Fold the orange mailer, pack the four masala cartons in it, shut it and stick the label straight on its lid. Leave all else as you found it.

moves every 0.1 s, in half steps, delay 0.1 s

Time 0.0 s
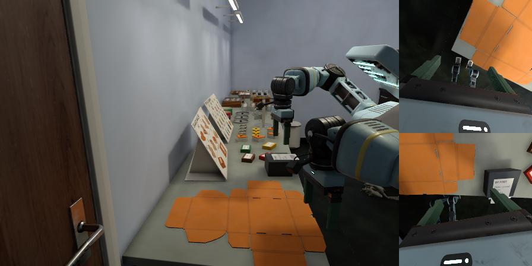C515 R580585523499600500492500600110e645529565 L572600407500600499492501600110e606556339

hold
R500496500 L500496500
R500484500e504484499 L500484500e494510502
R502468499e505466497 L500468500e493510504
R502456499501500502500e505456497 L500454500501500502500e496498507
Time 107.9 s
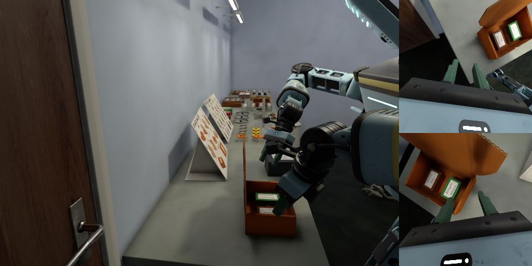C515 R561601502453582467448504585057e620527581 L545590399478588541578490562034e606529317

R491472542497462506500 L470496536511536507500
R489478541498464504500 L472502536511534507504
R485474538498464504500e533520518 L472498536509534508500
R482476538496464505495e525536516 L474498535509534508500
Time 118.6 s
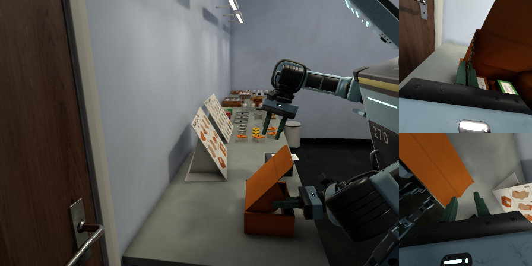C515 R560572489471596498416476549038e601526563 L552610441402510516516498599002e574573370

R499516436510468481503
R499524436510470481500
R496526440511470482500
R497518463507480489500
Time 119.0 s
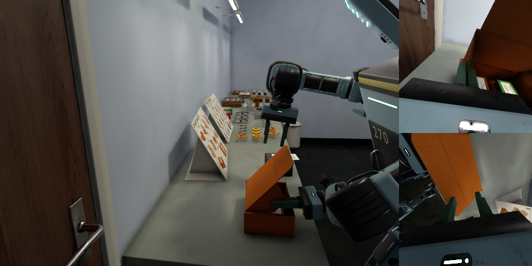C515 R560575475486599500404487526044e591526548 L552610441402510516516498599002e574573370

hold
hold
R501500502
R502502499
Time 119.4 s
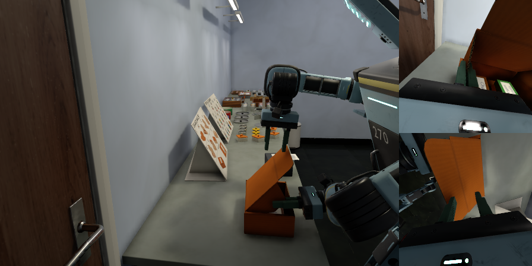C515 R560577470491600503402491517044e589528542 L552610441402510516516498599002e574573370

R523522496
R544546493500500500503
R540552493502500512500
R524548498505500525506e500502500
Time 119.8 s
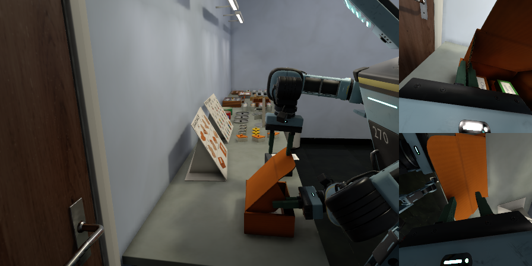C515 R564582469491600502402490517046e589530543 L552611441402510516516498599002e574573370

R507540501505500529500e500498500
R498532501504500532504
R493528504504500532500
R490526503506498531500
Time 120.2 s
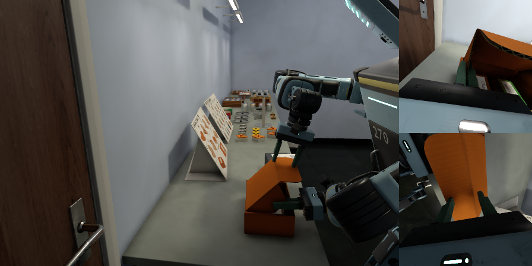C515 R567590469470595506406470517056e588530542 L552611441402510516516499599002e575573370

R486522503507500528500
R483522503506500527500
R480520505505500525500
R479522503503500521497
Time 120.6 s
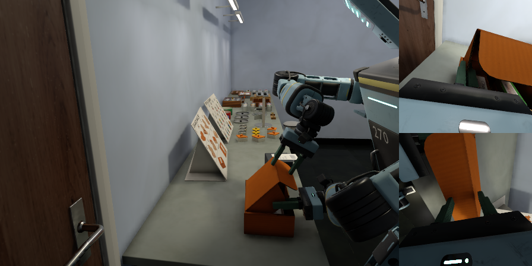C515 R565595469451587509415450515056e587532540 L552611441402511516516499599002e575573370

R479520503501500506500
R480518502498500488495
R481518504496500477500
R481518504495500475500 L501502502502502499517
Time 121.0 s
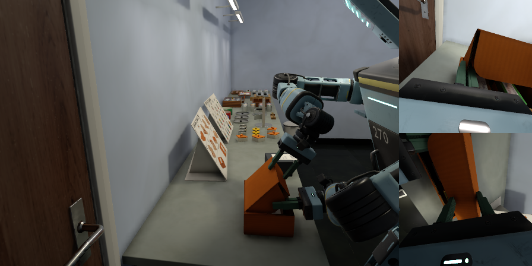C515 R561598470448585510416447514049e587534540 L552611441402511515515499599002e575573370

R488514502497502483500
R492508502499502494500
hold
L504496500
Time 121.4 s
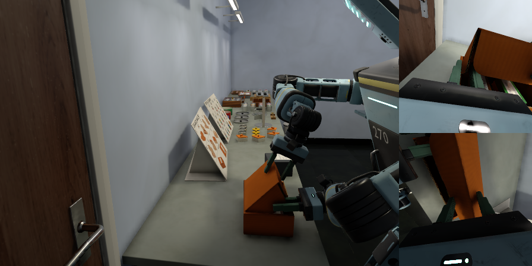C515 R560600470459591508411458516050e588536542 L552612441402512516516499599019e575573369

L538492494e517530490
L574488485e537560477
R500514500502500508500 L558490465500500496500e546550447
R508520498503500514500 L512496447498500492500e543520418
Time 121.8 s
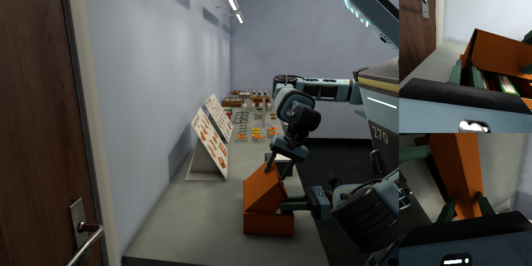C515 R559600470459591508410458516050e588536542 L560610439402512516516499599019e578579367

R511524499503500517500e495506487 L482500439497500490500e544498404
R511524499501500518497 L477502439496502489500e545488405
R511522499502500515500 L469498446497502486500e533470420
R511524499501500511497 L461494455496500481500
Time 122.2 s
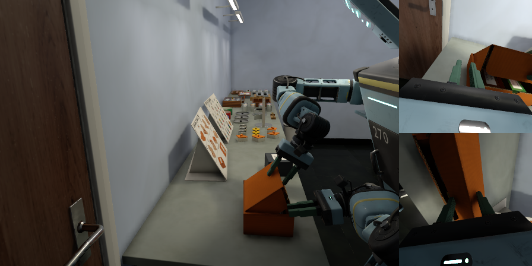C515 R562604470448585509416448514049e587537539 L560610427403519516516500599019e588581348

R510522497502500508500 L452490460496500477500
R510522497501500506500 L453490462495500475500
R508520498499500498500 L464492470496500472500
R509518500497500486500 L475492480495500466500
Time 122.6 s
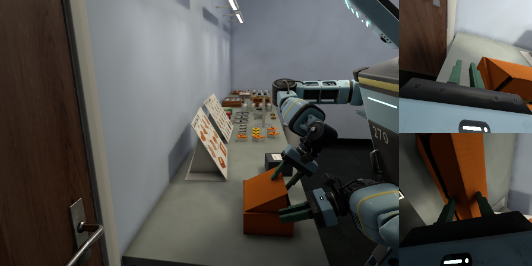C515 R564609470443581510420442514048e586540537 L550608418408535515516500599019e591570336

R509514500498500480500 L479492487493500463500e491446484
R509516500497500479508 L481492488493500463500e490446490
R512518498496500477500 L487492485494500462500e496450489
R517516497496502477513 L493490483494500462500e499454489
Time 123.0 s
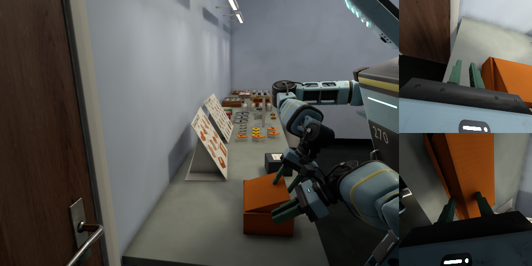C515 R566612469453588508414452515050e586542538 L545606415420558513516501599019e590559332

R520516498496500477500 L497488483493500463500
R520516498495500475500 L499490482493500463500
R519520496495500475503 L507488484494500462500
R517526497497500479506 L516484484494500462500
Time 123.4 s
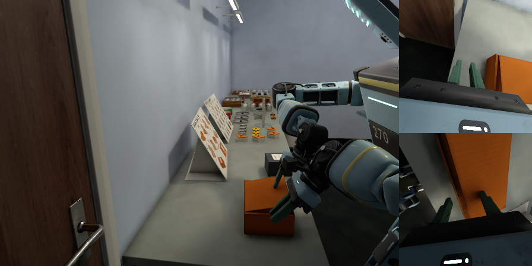C515 R570615469468595506407468516064e587544540 L544604411439578510517501599019e589550330

R515528498497500479500 L521484484493500463500
R512526498497500479500 L522484485494500464500
R508516498498500485500 L516490491496500477500
R504508500
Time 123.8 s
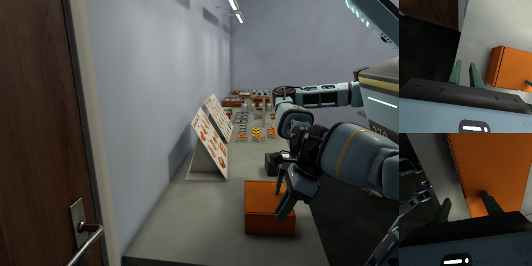C515 R573620468483599503403483517071e588548541 L548600408462592506517500599019e589545330

hold
hold
hold
R508468498
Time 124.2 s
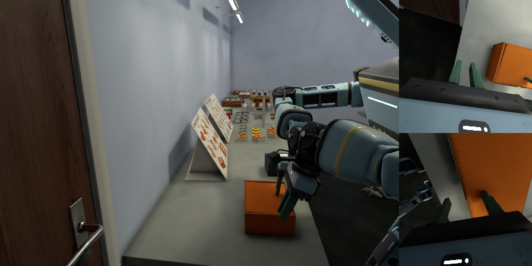C515 R573620468485599503403484517071e588548541 L549600407465594506517500599019e589544330

R509430504501500497496e499454510
R488418532500500504500e511442535 Le500492500
R474438563500498509497
R476456587501498511500
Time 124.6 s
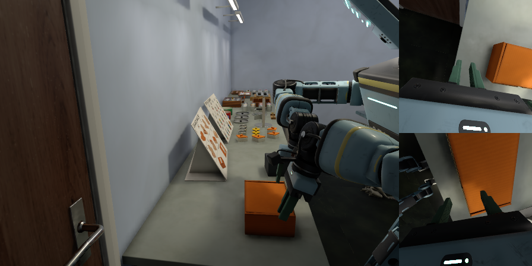C515 R572607472483598503403483517065e588541544 L549600407465594506517500599019e589544330

R487474599502498512500
R496482603502498512500 L500500500
R503486606502498512495e572486590
R507488606502498512500e582488592
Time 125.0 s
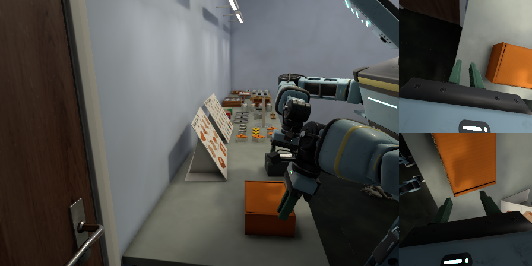C515 R570602494474597504405474515060e599536563 L549600407465594506517500599019e589543330

R512490606502498512497e590496587
R517494603501498511500e601504581
R519494602500498512500e613508574
R521498603502498512500e620512566
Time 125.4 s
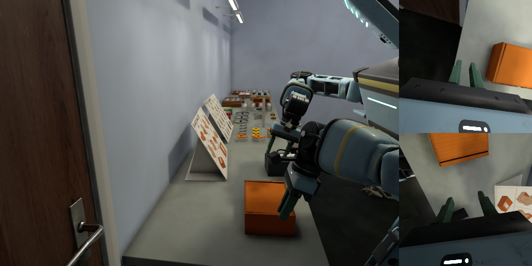C515 R573599517465594504407465513057e619535582 L549599407465594506517500599019e589543330

R524502604502498512495e628516556
R526500603502498512500
R529502603502498512500
R533504603502498512500
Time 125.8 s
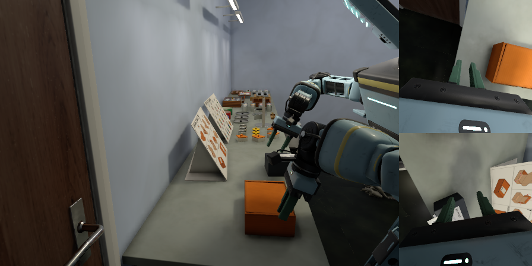C515 R578599539456590505411456511052e647538594 L549600407465594506517500599019e589543330

R535506602501498513495
R535510599501498513500
R539516597502498512497
R540528590502498512500e612516474
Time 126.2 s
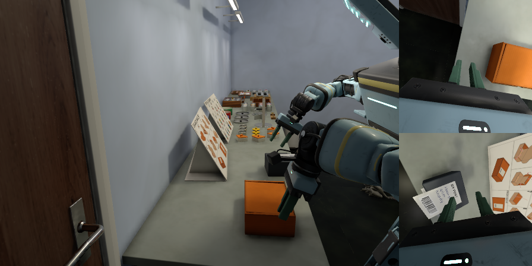C515 R586601561448585505415448509044e678543595 L549600407465594506517500599019e589543330

R536536581501500511500
R523526549501500506500
hold
hold
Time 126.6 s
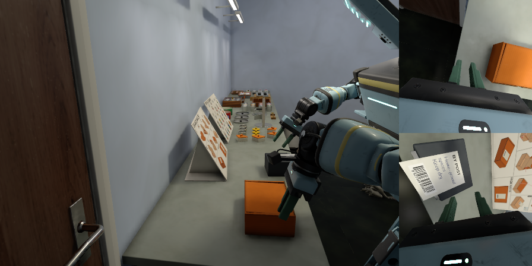C515 R592607575443582506419442507044e696545590 L549600407465594506517500599019e589543330

R497500499500500500500
hold
R500500500
B499500500
B492505500
